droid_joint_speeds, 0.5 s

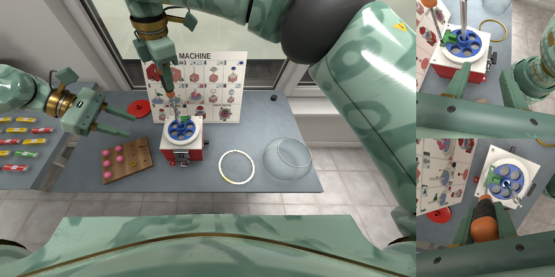R joints 111 -12 -90 57 138 -114 -15, 501 115 295, 1 1 -100, -85 -53 -1, 29. L joints 104 82 -106 120 153 -63 123, 389 226 236, -2 -80 -60, -100 2 0, 46. Torso joints 279. Base. Head 0 60. Camera 156 0 558, 50 0 -86, -1 -100 0

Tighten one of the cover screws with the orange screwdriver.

[0.18, 0.00, -0.30, 0.04, 0.20, 0.27, 1.92, 0.83, 0.00, 0.00, 0.00, 0.00, 0.00, 0.00, 0.00, 0.58, 0.000, 0.000, 0.000, 0.000, 0.00, 0.00]
